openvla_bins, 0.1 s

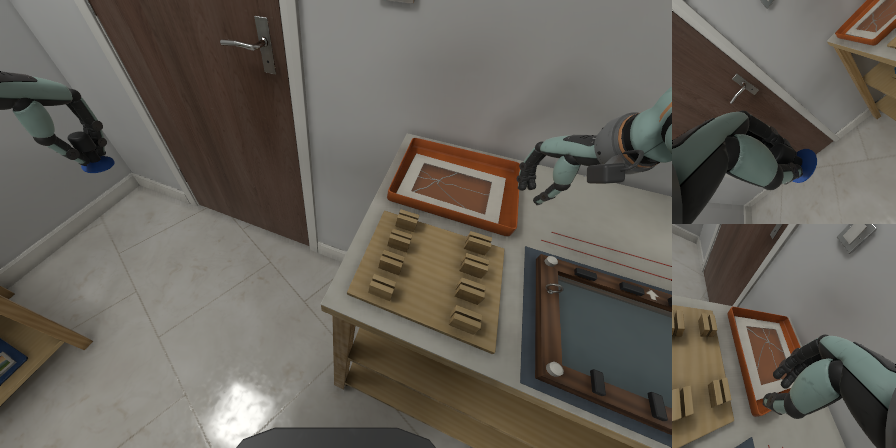R 303 -51 439, 0 64 77, -19 -75 63, 18, tips 13 24 105, 18 55 106, 3 53 105. L -319 -92 368, 0 63 78, -30 74 -60, 5, tips 13 -30 104, 17 -50 105, 3 -46 104. Base. Head 0 41. Camera 1330, 0 -63 -77

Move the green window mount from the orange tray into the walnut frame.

128 128 128 128 128 128 137 128 118 127 126 137 127 128 124 116 128 128 128 128 128 128 0 128 128 128 128 128 128 128 128 128 128 128 128 128 128
